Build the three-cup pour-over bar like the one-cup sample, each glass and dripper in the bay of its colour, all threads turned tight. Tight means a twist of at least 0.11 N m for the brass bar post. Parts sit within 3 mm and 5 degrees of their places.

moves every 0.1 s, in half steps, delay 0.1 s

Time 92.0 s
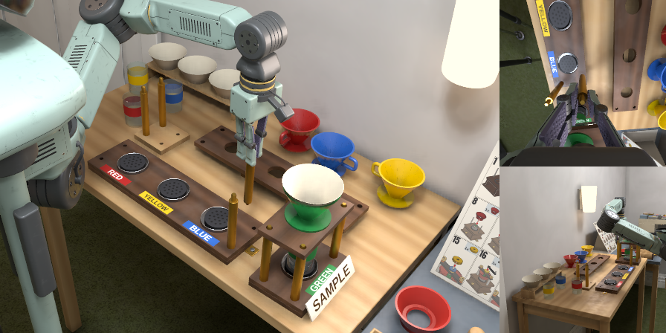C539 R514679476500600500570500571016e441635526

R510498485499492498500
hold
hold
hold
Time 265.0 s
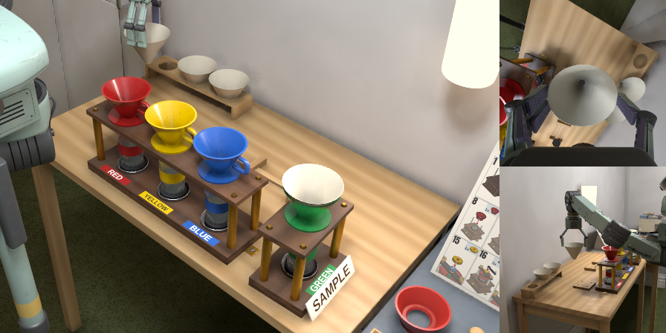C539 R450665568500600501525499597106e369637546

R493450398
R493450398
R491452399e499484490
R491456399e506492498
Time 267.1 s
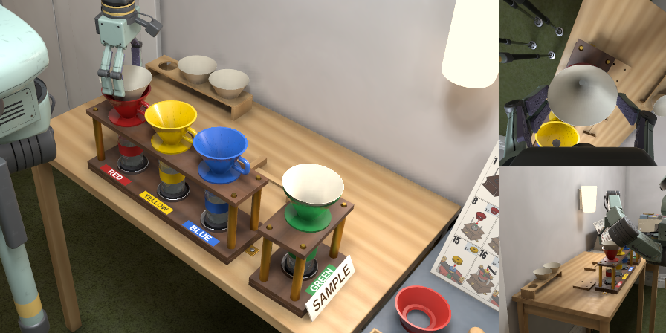C539 R446668519502600501525498597106e363634541

R500518500
hold
hold
hold
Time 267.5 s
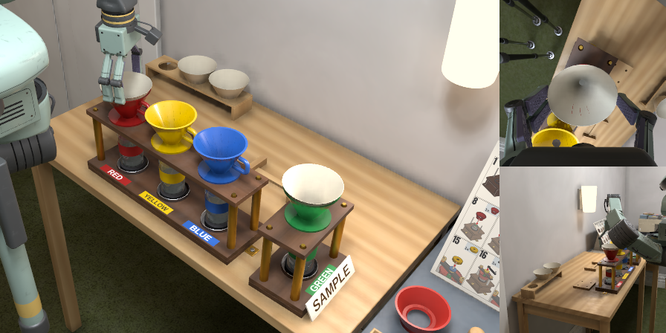C539 R446671519502600502525498597106e362636541

R500500500500500500510
hold
hold
hold
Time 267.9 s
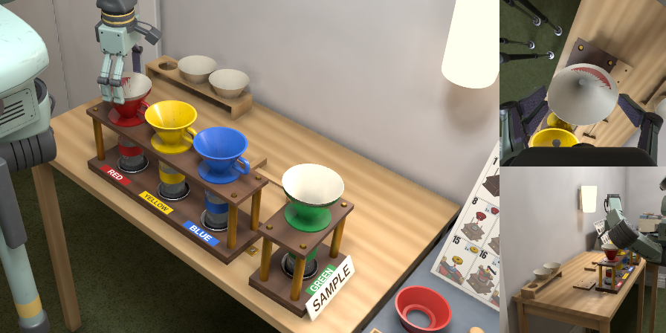C539 R446671519502600502525498597116e362636541

R501492502
R501480502
R503466510
R507454519
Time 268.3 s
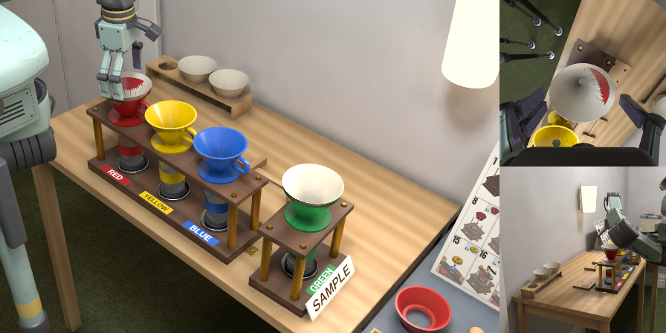C539 R446668519502600502525498597116e362635541

R515456541500500500504
R524476566
R531496589
R533508599
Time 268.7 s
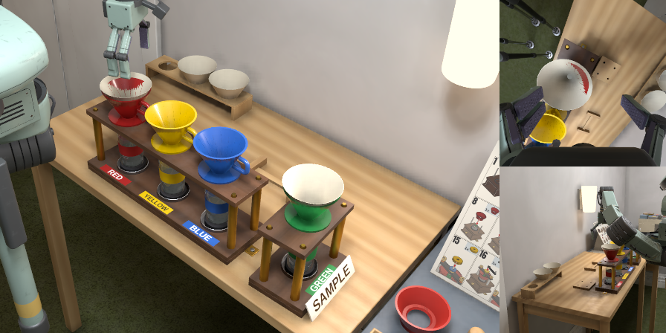C539 R450661529502600501525498597120e365634542

R534516603501500502500
R534526601
R534536601
R533546599
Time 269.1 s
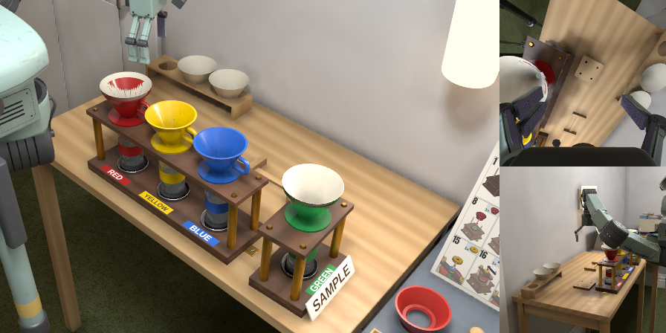C539 R457665550501600500525500597120e372637547

R532552593
R531556591502500499500
R532558593
R532560593
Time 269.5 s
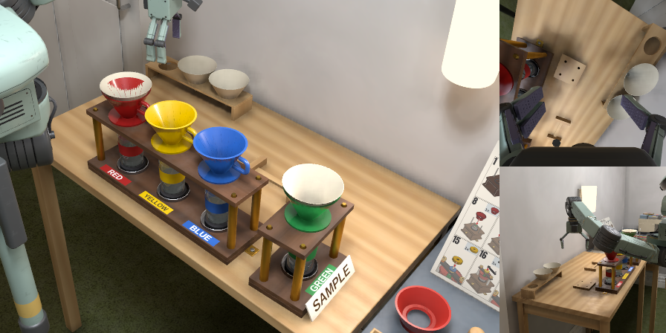C539 R462674566501600500525500597120e378643552

R531558589502500499500
R531558591
R531558591
R533558590502500499500
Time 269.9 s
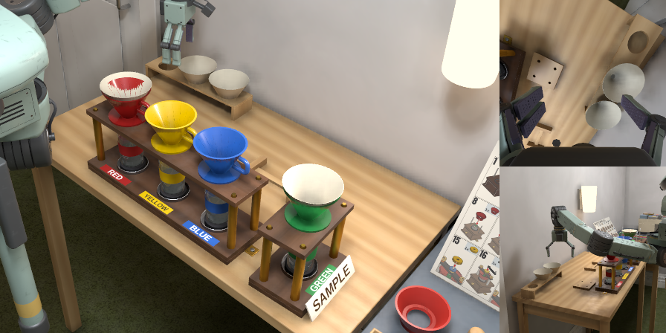C539 R469687587500600500525500597120e387650556

R531558591
R530554585
R525544568502500499500
R518532549
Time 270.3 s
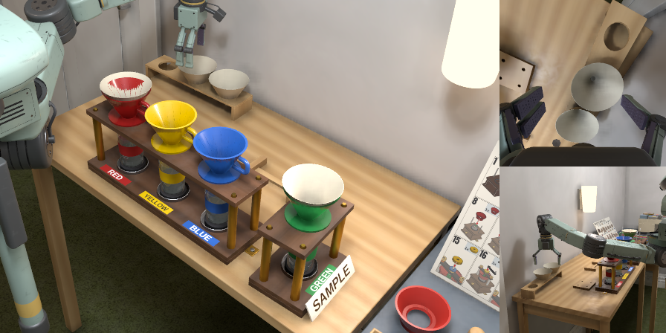C539 R475698605500600499525501597120e398655559

R510518528
R506508513
hold
hold
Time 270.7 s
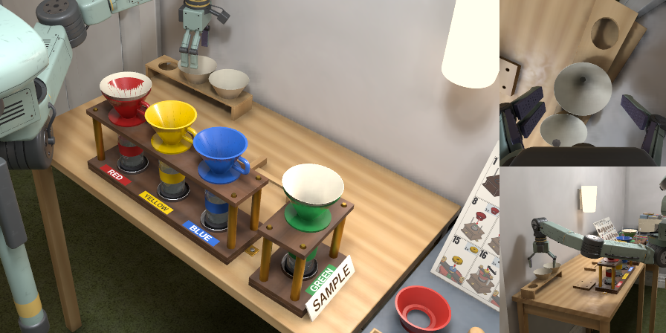C539 R477701610500600500525500597120e404658560

hold
R498514501
R498528501
R500538500
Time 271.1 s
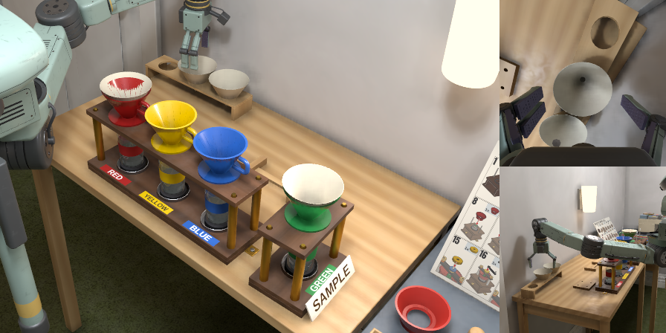C539 R477703610500600500525500597120e404658560

R502532499
R500520500
hold
hold
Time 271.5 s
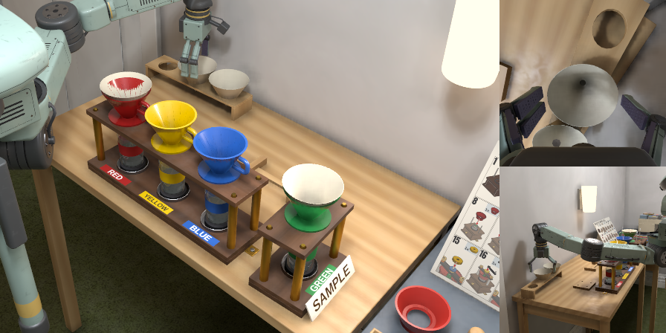C539 R477708610500600500525500597120e403661561

R500500500500500500484
hold
hold
hold
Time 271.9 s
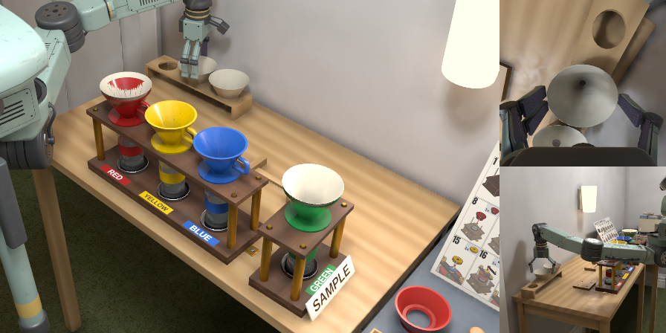C539 R477708610500600500525500597109e403661561

hold
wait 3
R500486500
R500468500
R501442496
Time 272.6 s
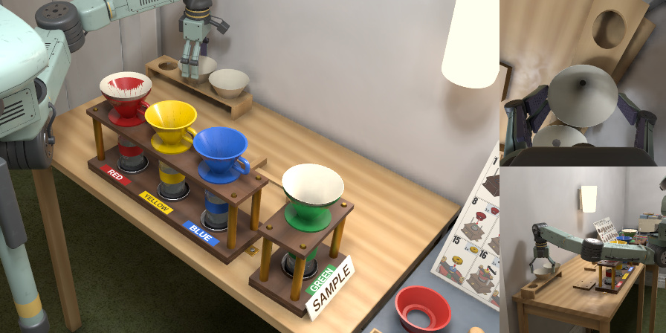C539 R477708610500600500525500597106e403661560

R500426485
R498426463
R497442437
R495450414
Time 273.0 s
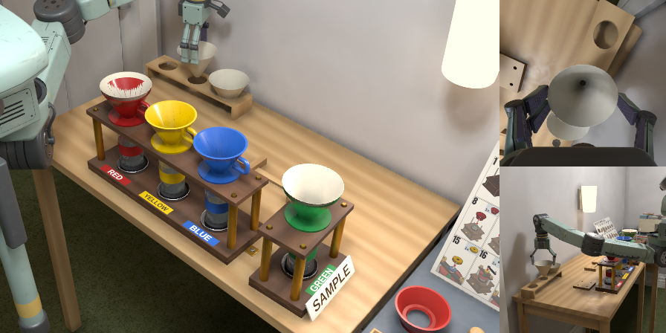C539 R477694607500600500525500597106e403654559

R496450402
R495450398
R494450394
R496452393
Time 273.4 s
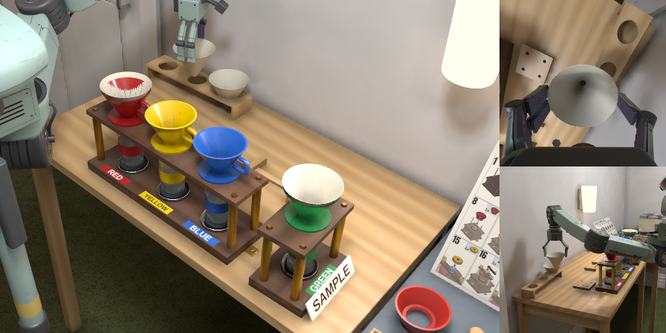C539 R476684588500600501525499597106e395648557

R496452393
R494452396
R494450394
R496450395
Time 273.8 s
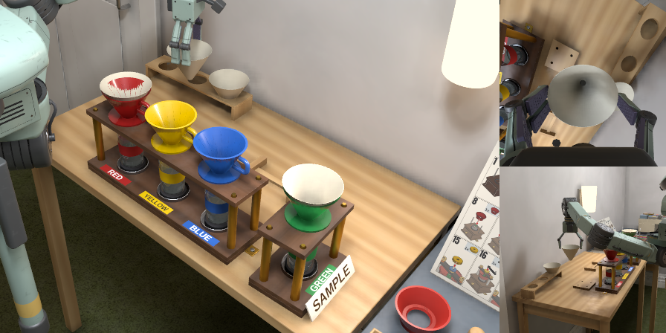C539 R475675569500600501525499597106e390642554

R497450397
R495452398
R494452396
R496450393
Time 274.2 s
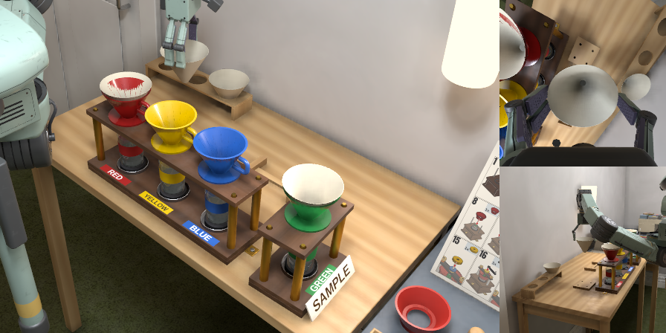C539 R474664545500600501525499597106e389634551

R496450395
R496452393
R496456393e529472486
R495466389e540484493
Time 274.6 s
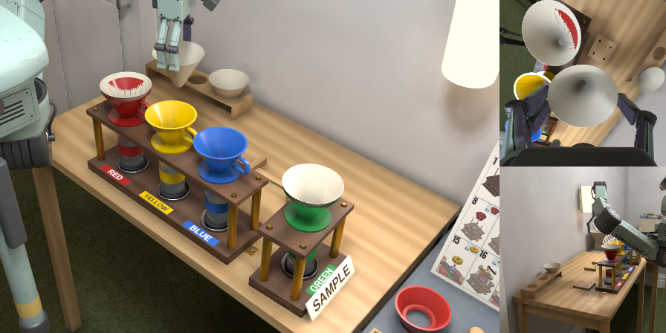C539 R473654524500600501525499597106e392625546

R496482393e548494501
R497500407e547502506
R497518428e535504505
R499546459
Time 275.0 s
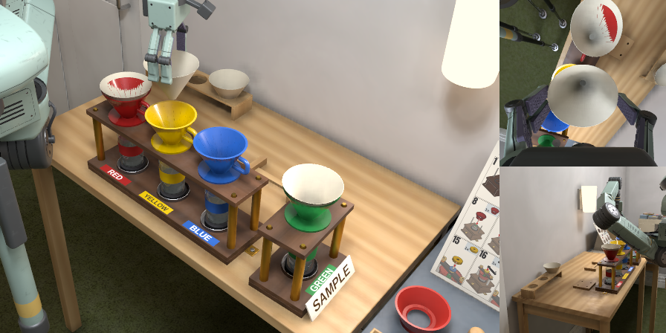C539 R472649505500600501525499597106e400623545

R499564482
R501562496
R502544499
R500522500
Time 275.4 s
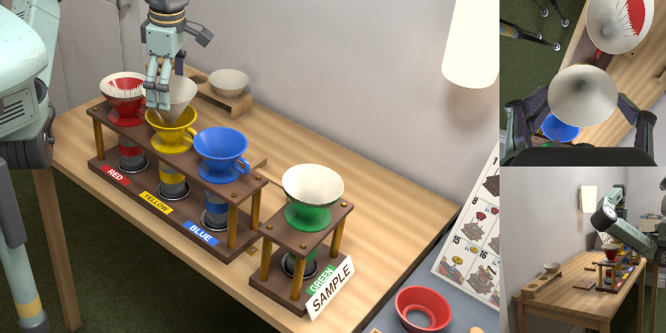C539 R472660497500600500525500597106e402626547

hold
hold
hold
R502510499
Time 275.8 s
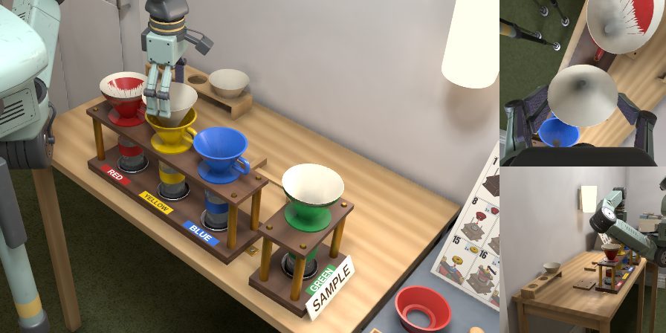C539 R472663497500600500525500597106e401627548

R502522499
R502530499
R502532499e511526516
R500528500e517534518
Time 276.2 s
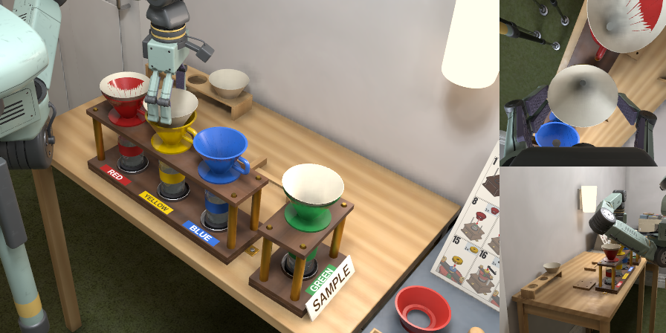C539 R472668497500600500525500597106e401628549

R500520500e517532516
hold
hold
R500500500
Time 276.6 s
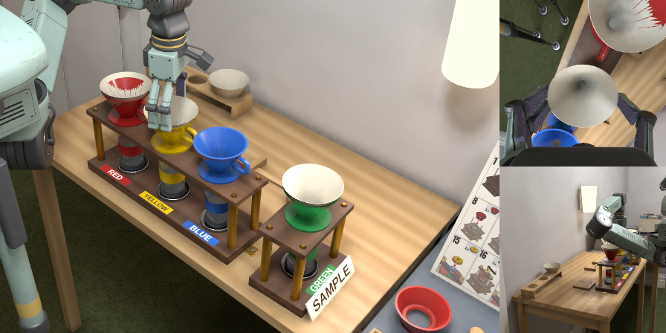C539 R472671497500600500525500597106e404634552

hold
R500500500500500500510
hold
hold
hold
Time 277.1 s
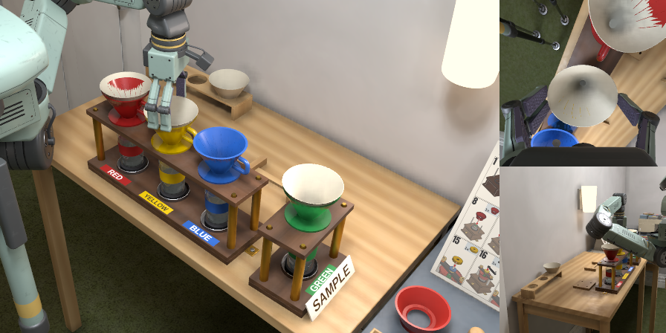C539 R472671497500600500525500597109e404634552

R500498500
R501486502
R501472504500502500500
R504458515500506500500
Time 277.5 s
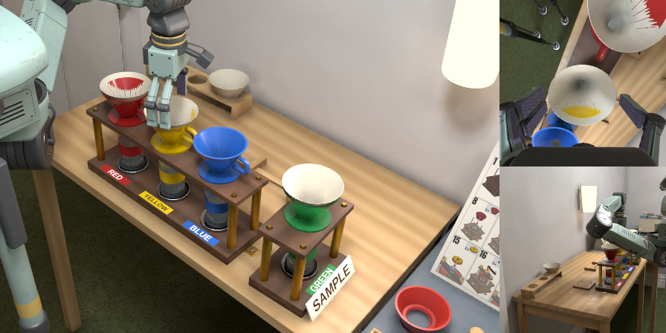C539 R472669497500600500525500597116e404634551

R508454531500512500504
R516466558500520500500
R524488580500528500500
R529504600500534500500e491526513
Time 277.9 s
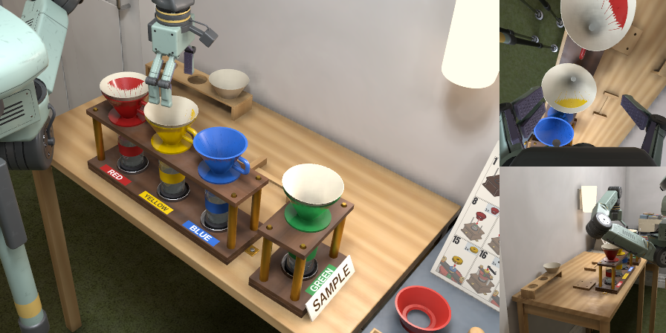C539 R474661506500600500536500593120e405634552

R531512606500536500500e478508504
R530520608502538499500e478508504
R529530606502538499500e485510504
R530542602502536499500e489512505
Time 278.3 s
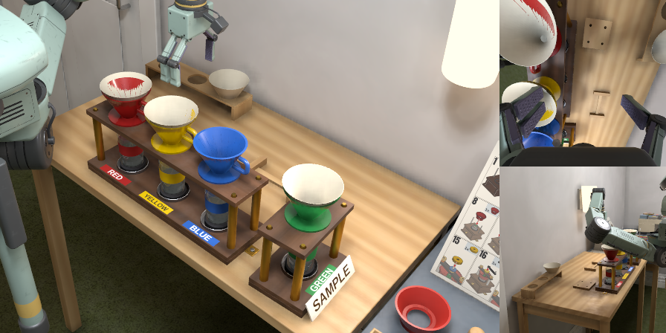C539 R480664524500600499556501583120e402639554

R529550598502534499500e496522509
R526556596502534499500e498516507
R528558596501534498500e502520508
R527556598503534497500
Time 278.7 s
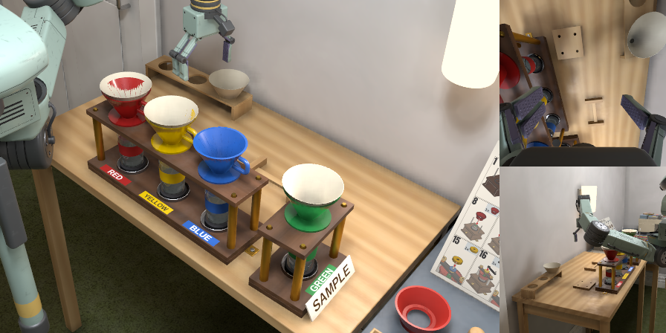C539 R486675547499600499577502564120e402642555

R528556594502532499500
R528556594502532499500e520514505
R528556594502534499500e521510502
R527556598503534497500
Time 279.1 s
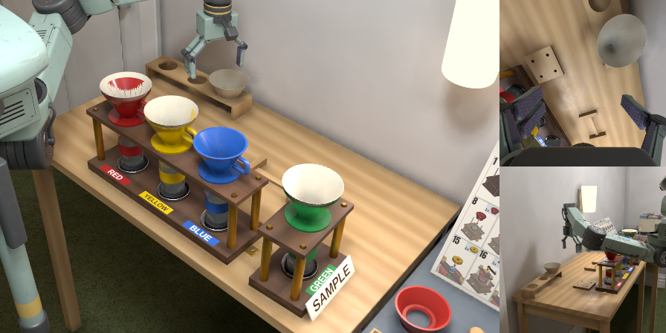C539 R492686567499600499590501545120e405648557

R528556596501534498500
R528556594502532499500
R525550582502528499500
R519538563504522499500
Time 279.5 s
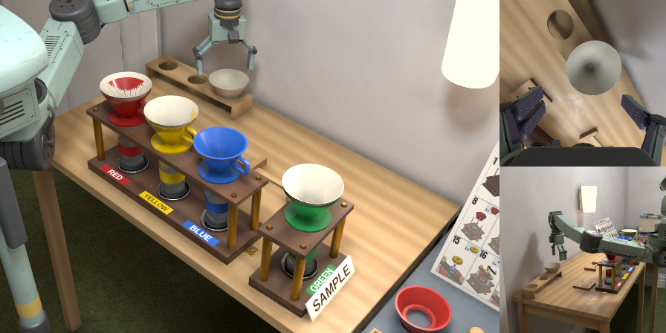C539 R497697586499600498597501523120e413653559

R513524540504514499500
R507510519
R504504507502502499500
hold
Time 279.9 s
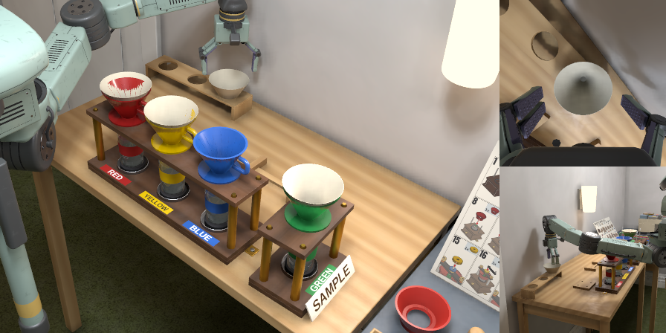C539 R499701593499600499599501514120e418657559

R500500500
R500502500
R500512500
R500526500
R501534502
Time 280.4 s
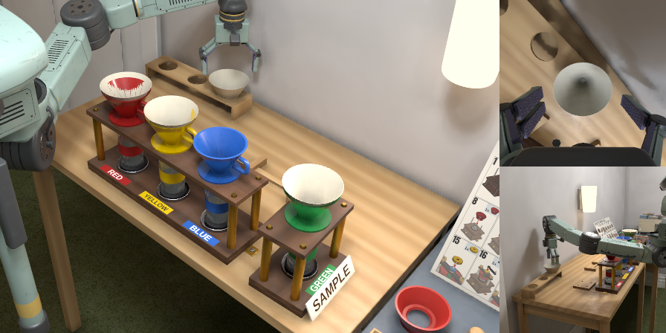C539 R499702593500600500599500514120e418657559

R501532502
R500520500
hold
hold
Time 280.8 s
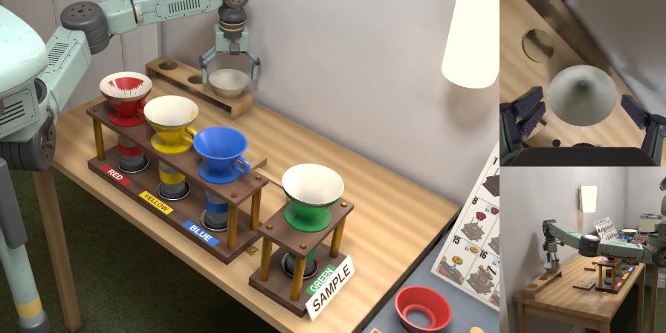C539 R500708593500600500599500514120e417660559

R500500500500500500484
hold
hold
hold
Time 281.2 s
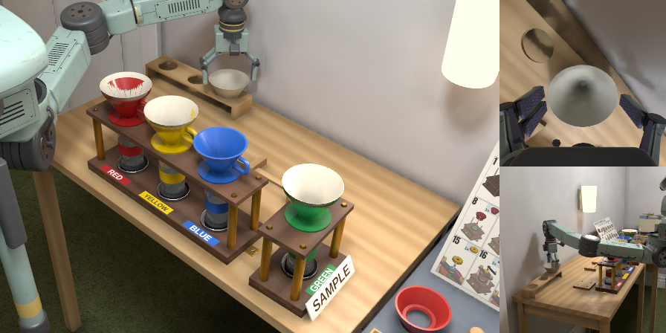C539 R500708593500600500599500514113e417660559

hold
hold
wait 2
R500484500
R500466500
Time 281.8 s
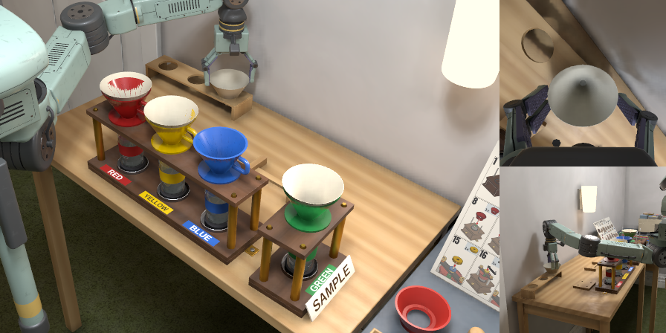C539 R499708593500600500599501514107e417660559

R500440494
R500426484
R501428458
R498440432
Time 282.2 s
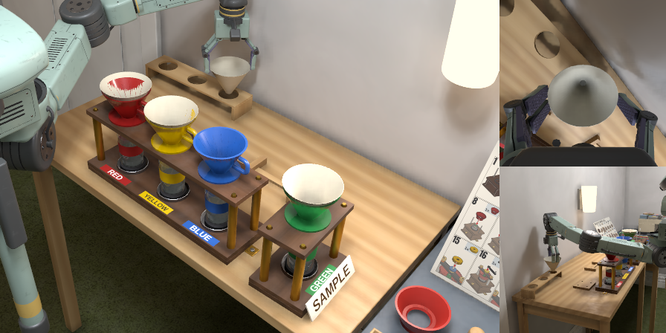C539 R499696591500600500599500514107e418655558

R497448407
R497452397
R498452395
R499452390
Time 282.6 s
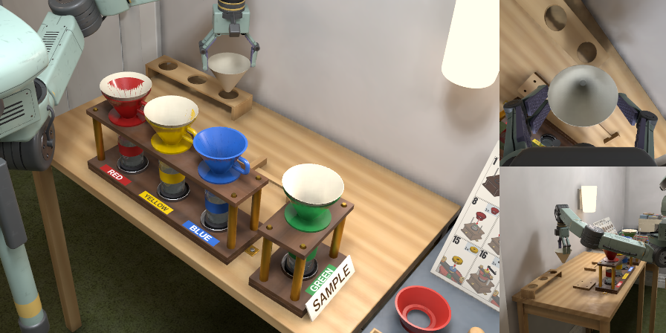C539 R499685572500600501599500514107e414648557

R499450390
R498452395
R500452392
R499452390
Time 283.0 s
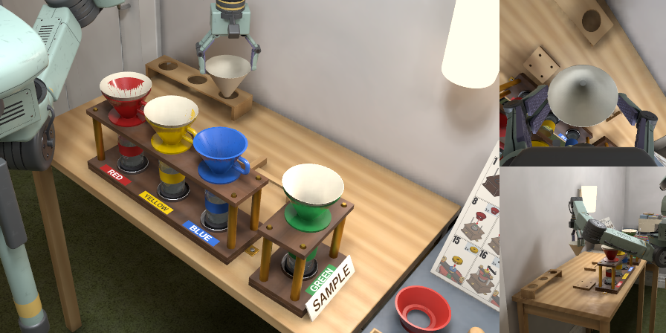C539 R499675551500600501599500514107e413642555

R499450388
R499450388
R499452390
R498452393
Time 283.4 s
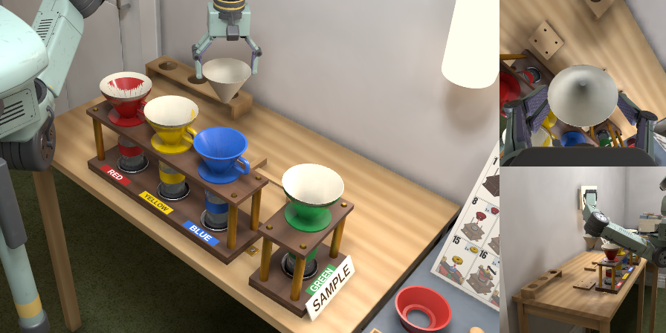C539 R498665528500600501599500514107e416634551

R500452392
R500450392e538470473
R500452392e549482476
R499454390e552482471
